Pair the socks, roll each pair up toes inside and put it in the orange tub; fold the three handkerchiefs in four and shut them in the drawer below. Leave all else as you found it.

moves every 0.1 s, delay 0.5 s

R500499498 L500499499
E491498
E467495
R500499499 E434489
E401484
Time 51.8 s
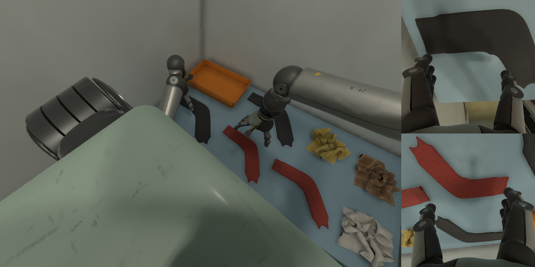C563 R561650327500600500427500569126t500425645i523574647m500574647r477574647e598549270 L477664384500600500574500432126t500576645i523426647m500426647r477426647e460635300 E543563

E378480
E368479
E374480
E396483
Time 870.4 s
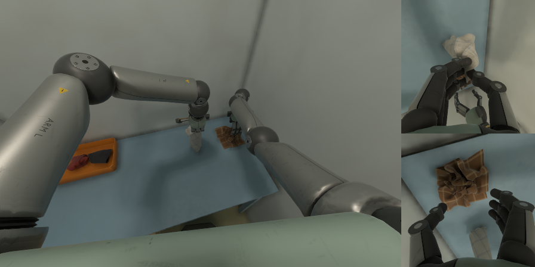C553 R554681400498600496515496401083t500449645i523550647m500549647r477550646e551599316 L496649377494591541486459590000t500506643i523497645m500488648r477495645e444545318 E494553

L502516483502500500500e507509499
L502517482502500501500e508511500
L502516482503500501500e506513500
L502516481e506513499
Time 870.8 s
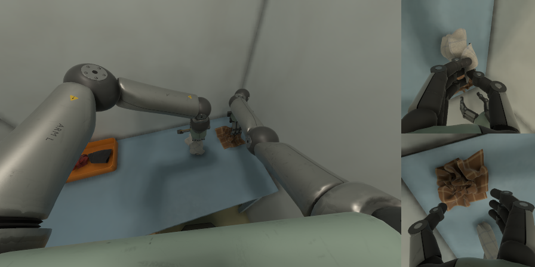C553 R554681400498600496515496401083t500449645i523550647m500549647r477550646e551599317 L497658370493588546487453587000t500506643i523497645m500488648r477495645e444551318 E494553

L501516482502500500500
L501516482502500500500
L502516482502500500500
L502515482502500500500e500523497
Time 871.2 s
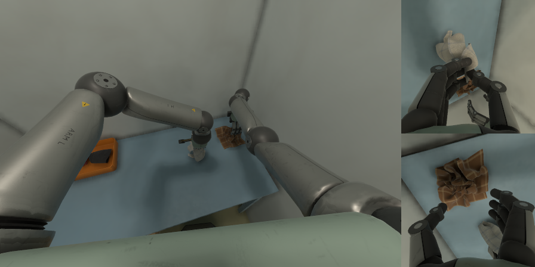C553 R554681400498600496515496401083t500449645i523550647m500549647r477550646e551600316 L498666363492587549487450586000t500506643i523497645m500488648r477495645e447556318 E494553

L502516481502500501500e500527496
L501516482503500501500
L502515483503500500500
L502516482502500500500e499524494
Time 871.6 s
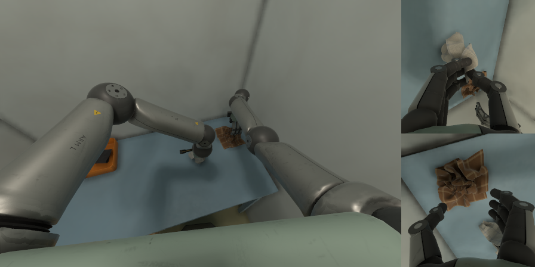C553 R554681400498600496515496401083t500449645i523550647m500549647r477550646e551599317 L499674356492585552487448584000t500506643i523497645m500488648r477495645e449562318 E494553

L502516482502500500500e498526493
L501515482502500500500
L502515481502500500500e504520493
L502515481503500500500e501524491
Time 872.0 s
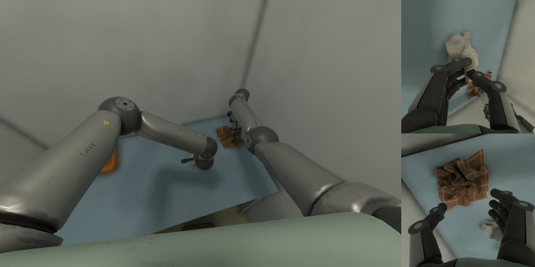C553 R554681400498600496515496401083t500449645i523550647m500549647r477550646e551599317 L500681348491583555488444582000t500506643i523497645m500488648r477495645e450570316 E494553

L502515481503500500500e501524490
L502514481e501523489
L502514480502500500500e500524488
L502513480503500501500e501523488
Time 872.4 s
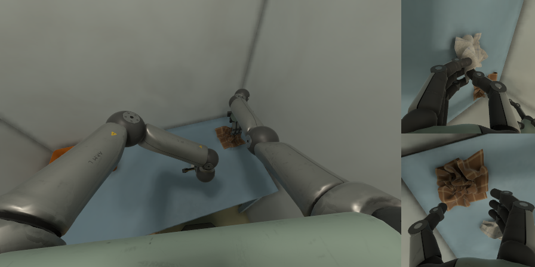C553 R554681400498600496515496401083t500449645i523550647m500549647r477550646e551599317 L502688341491582557488442581000t500506643i523497645m500488648r477495645e451580314 E494553

L502513480503500501500
L502513479503500500500
L502513479503500500500
L503512479e501520486
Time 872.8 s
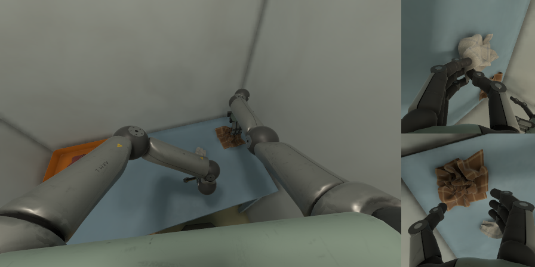C553 R554681400498600496515496401083t500449645i523550647m500549647r477550646e551599317 L503695333491580560488440579000t500506643i523498645m500488648r477495645e452591310 E494553

L503511479502500500500e498520486
L501510479502500500500e502515488
L501507482
L502505486501500500500
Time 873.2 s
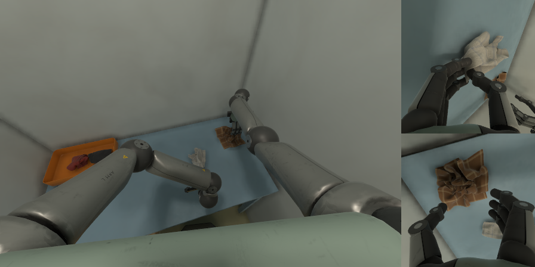C553 R554681400498600496515496401083t500449645i523550647m500549647r477550646e551599317 L504701325490577563488436576000t500506643i523498645m500488648r477495645e453600304 E494553

L501504489
L500502492
hold
hold
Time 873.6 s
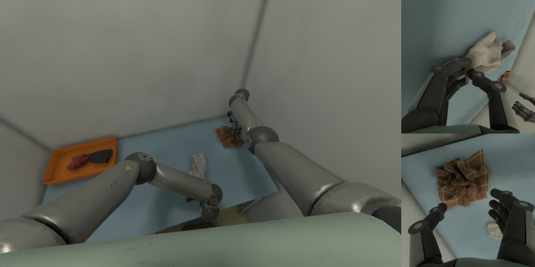C553 R554681400499600496515496401083t500449645i523550647m500549647r477550646e551599317 L505706316490575565489434574000t500506643i523498645m500488648r477495645e454609298 E494553

hold
hold
hold
L499499500
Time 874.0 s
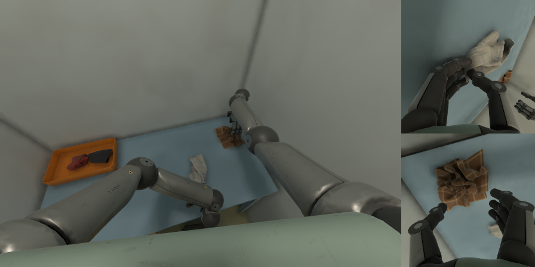C553 R554681400498600496515496401083t500449645i523550647m500549647r477550646e551599317 L506708312490575566489434574000t500506643i523498645m500488648r477495645e455612295 E494553

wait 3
Re502500500
Re504505497
Re505507496
Re506507496
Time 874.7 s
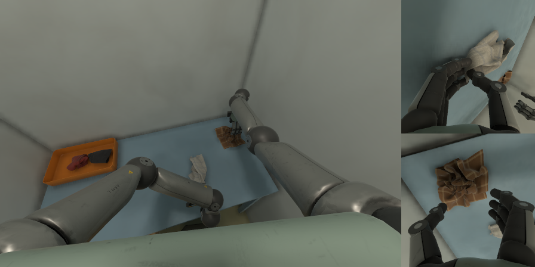C553 R554681400498600496515496401083t500449645i523550647m500549647r477550646e551599317 L506708313490575566489434574000t500506643i523498645m500488648r477495645e455611295 E494553

R498498497500499500500t500503500i500497500m500497500r500497500
R494500495500496500500t500507500i500494500m500494500r500493500
R489500495501492500500t500510500i500490500m500490500r500490500
R484501492501489500500t500501500i500499500m500499500r500499500
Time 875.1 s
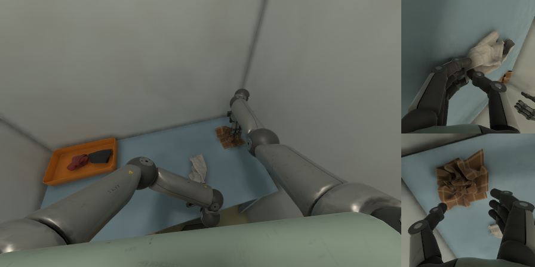C553 R554681400499600496515496401083t500449645i523550647m500549647r477550646e552601316 L506708313490575566489434574000t500506643i523498645m500488648r477495645e455611295 E494553

R481502490501486500500t500503500i500499500m500499500r500499500
R479503489501484500500t500497500i500498500m500498500r500498500
R478504489501484500500t500501500i500495500m500495500r500495500
R478504489501484500500t500504500i500495500m500495500r500495500
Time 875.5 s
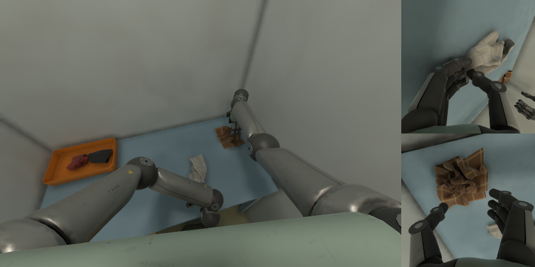C553 R552681399499600496519496402076t500452645i523546647m500546647r477546646e553604314 L506708313490575566489434574000t500506643i523498645m500488648r477495645e455611295 E494553

R478503488501484500500i500496500
R477504487501484500500t500504500
R478504488501484500500t500501500i500499500
R478504488501483500500t500505499i500497500m500496500r500496500
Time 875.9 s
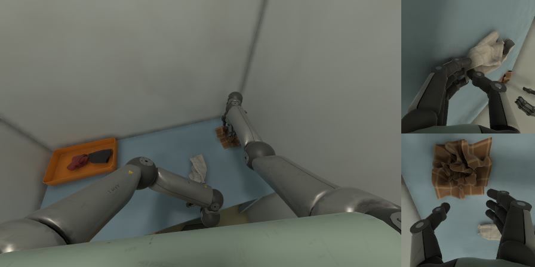C553 R544683396499600497540498408071t500454645i523543647m500542647r477542646e550610309 L506708313490575566489434574000t500506643i523498645m500488648r477495645e455611295 E494553

R477504487501483500500t500502500i500499500m500499500r500499500
R477504487501484500500t500504500i500498500m500498500r500498500
R477504487501484500500t500501500i500501500m500501500r500501500
R477505486501484500500
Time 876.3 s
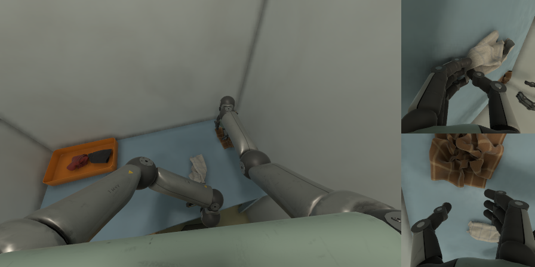C553 R534685391500600499561499421063t500458645i523538647m500539647r477539647e547615304 L506708313490575566489434574000t500506643i523498645m500488648r477495645e455611295 E494553

R477505486500484500500
R476504486500483500500
R476504485500483500500
R477505485500484500500
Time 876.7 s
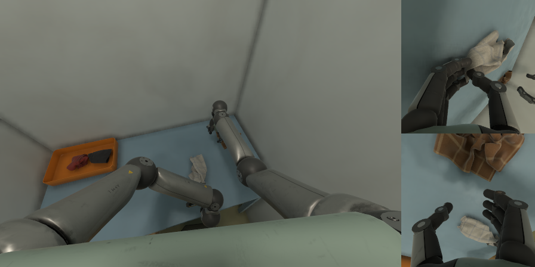C553 R525687386500600500579500439059t500461645i523537647m500537647r477537647e545619299 L506708313490575566489434574000t500506643i523498645m500488648r477495645e455611295 E494553

R477505484500484500500
R476505484500484500500
R476506484500484500500
R476506483500483500500
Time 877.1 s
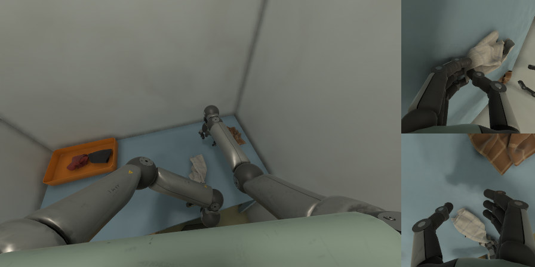C553 R516690381500600500591500459059t500461645i523538647m500537647r477537647e542621295 L506708313490575566489434574000t500506643i523498645m500488648r477495645e455611296 E494553

R477505483500484500500
R479504485500486500500
R483503487500489500500
R487502490500492500500
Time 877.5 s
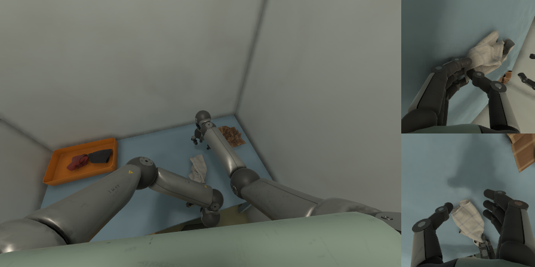C553 R504693374500600500599500486059t500461645i523538647m500537647r477537647e540623291 L506708313490575566489434574000t500506643i523498645m500488648r477495645e455611296 E494553

R492501493500494500500
R497500497
hold
hold
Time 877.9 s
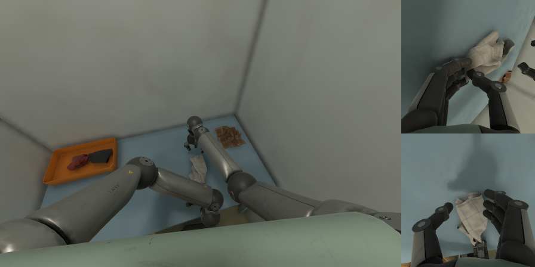C553 R495695368500600500600500509059t500461645i523538647m500537647r477537647e537624289 L506708313490575566489434574000t500506643i523498645m500488648r477495645e455611296 E494553

hold
hold
hold
R500500500
